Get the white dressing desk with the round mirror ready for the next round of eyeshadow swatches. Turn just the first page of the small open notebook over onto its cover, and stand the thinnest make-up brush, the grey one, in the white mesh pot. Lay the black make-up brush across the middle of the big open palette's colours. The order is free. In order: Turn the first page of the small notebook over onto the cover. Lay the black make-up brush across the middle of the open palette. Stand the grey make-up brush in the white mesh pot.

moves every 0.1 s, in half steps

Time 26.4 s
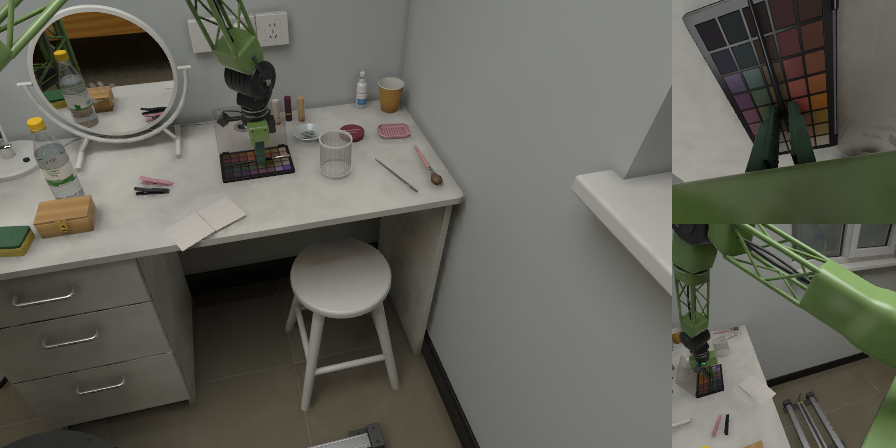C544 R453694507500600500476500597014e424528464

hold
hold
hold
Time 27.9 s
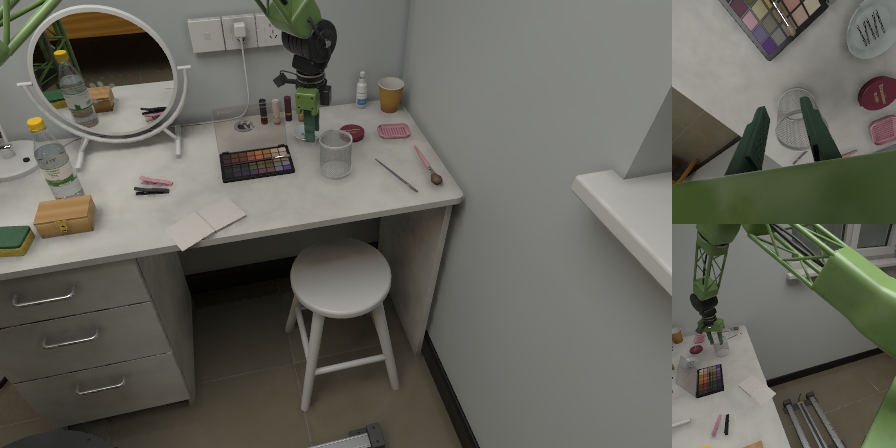C544 R488669500500600499519501598040e439518444

R595478479501532498500
R595480479501532498500
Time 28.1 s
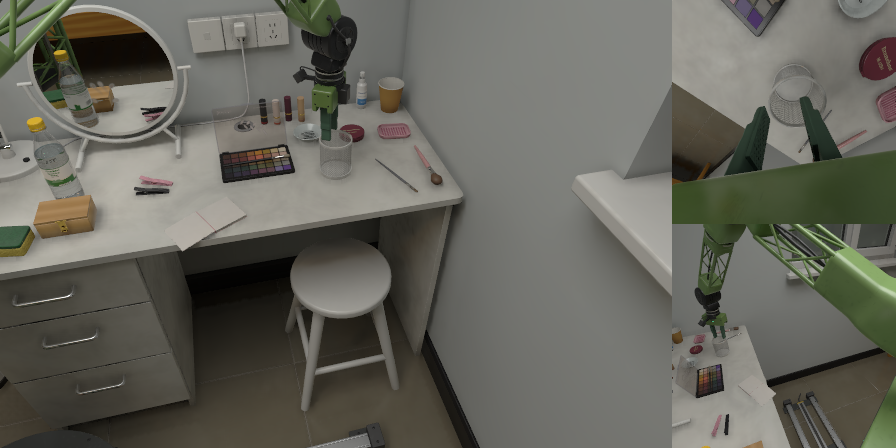C544 R501666497500600500533500594040e444519441

R595486479500532500500
R599492477500532500500
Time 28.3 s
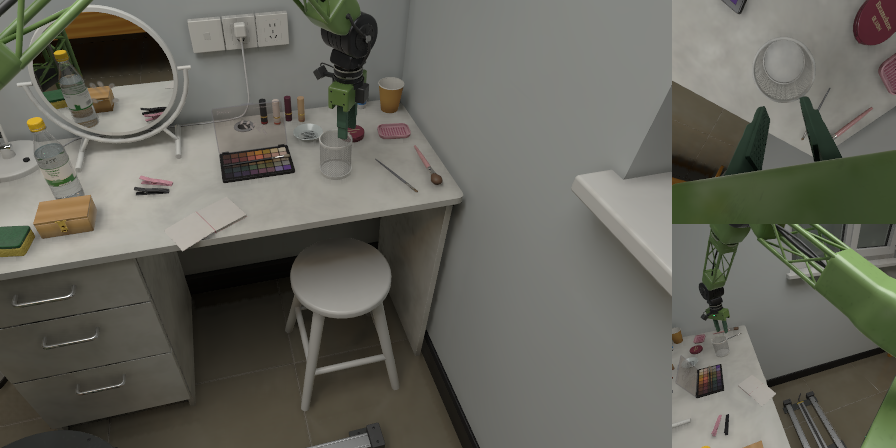C544 R509664495500600500541500591040e449522438

R598500479500530500500
R596506477500530500500
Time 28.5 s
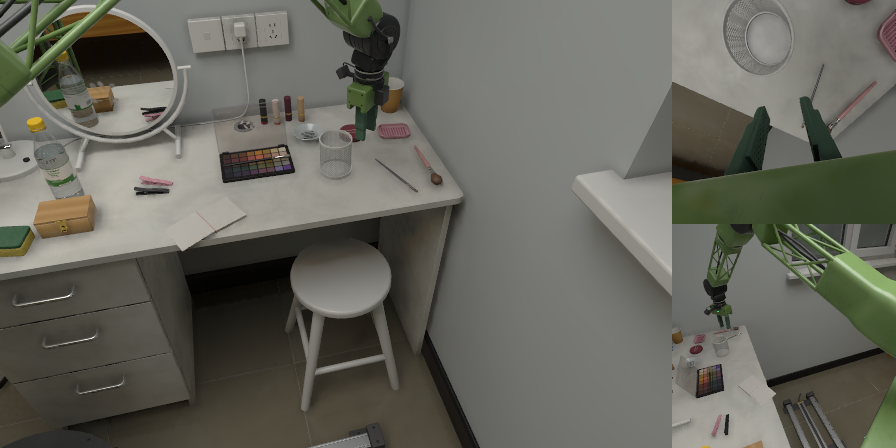C544 R522663492499600500554501584040e455526435

R594520478499532497500
R590534480499532497500
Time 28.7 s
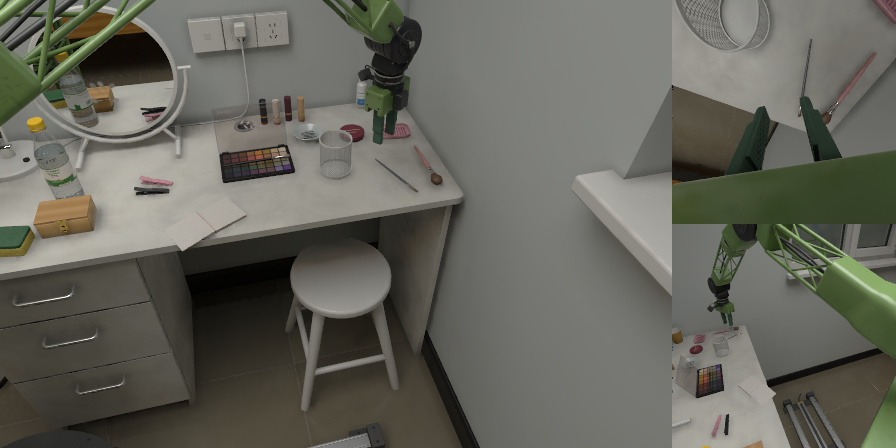C544 R533665490500600500564501577040e460533433

R576554483501532498500
R560570485500530500500
